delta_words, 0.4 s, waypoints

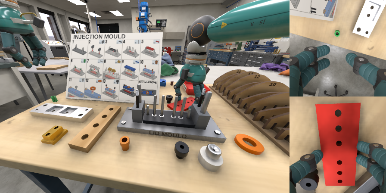R 163 200 334, -1 100 1, 49 1 -87, 51, tips 0 -32 145, 12 36 147, -12 36 147. L -400 53 362, 0 100 0, 10 0 -99, 24, tips 0 21 146, 12 -20 147, -12 -20 147. Base. Head 8 28. Camera 1067, 0 47 88, 100 0 0

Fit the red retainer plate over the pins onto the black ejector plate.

R right 101 up 21 near 13 ccw 9 close 24t500519495i500484498m500485498 L right 0 close 1t500500500i500499500m500500500 B500500500
